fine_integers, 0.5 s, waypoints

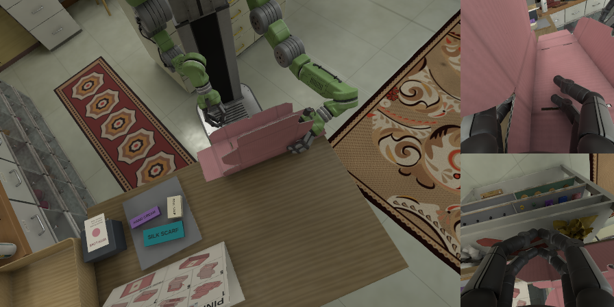R 440 -129 896, 49 2 -87, 16 98 12, 0, tips 19 -6 145, 18 8 146, -18 7 146, -18 -6 146. L 655 82 918, 12 -90 -41, -96 0 -27, 51, tips 18 34 147, 18 -33 147, -18 -34 147, -18 33 146. Base. Camera 966 -162 1771, -39 3 -92, 37 92 -13
43990,-12943,89643,2573,26154,1015,0,1871,-567,14537,1842,774,14578,-1842,689,14577,-1842,-602,14598,65539,8158,91766,14407,-17098,12184,5110,1835,3363,14655,1842,-3347,14665,-1842,-3399,14668,-1842,3267,14642,0,0,0

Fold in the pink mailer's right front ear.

46833,-14873,89405,2624,26398,1120,0,1871,-268,14438,1842,545,14495,-1842,345,14424,-1842,-263,14447,65275,8063,89498,14415,-17313,12132,5017,1835,3298,14660,1842,-3192,14653,-1842,-3364,14677,-1842,6019,14743,-4,-1,0
